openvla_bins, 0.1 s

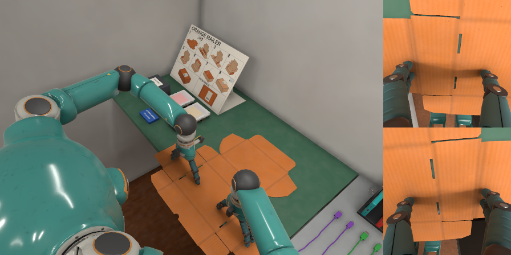R 139 315 857, -2 71 70, 59 57 -57, 126, tips 0 -74 146, 12 73 146, -12 73 147. L -23 157 1013, -2 71 70, 60 57 -56, 126, tips 0 75 145, 12 -74 147, -12 -73 147. Base. Camera 840, 2 -71 -70

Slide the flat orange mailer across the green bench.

127 124 125 129 128 131 250 128 129 128 128 127 128 128 127 128 129 125 125 128 129 128 252 128 128 128 128 128 128 128 128 128 128 128 128
